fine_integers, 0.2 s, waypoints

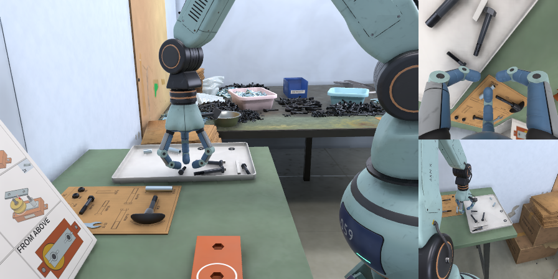R 355 -201 45, 1 7 -100, 7 100 7, 30, tips 0 -23 133, 20 12 133, -20 11 132. Base. Camera 416 561 351, -14 -94 -30, -99 16 -3
35451,-20082,4455,1059,31268,1061,2999,0,-2347,13263,1966,1183,13269,-1964,1110,13223,0,0,0

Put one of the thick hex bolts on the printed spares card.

31353,-22302,3832,-237,31317,1705,3042,0,-2359,13261,2002,1177,13280,-1976,1118,13215,2,1,1
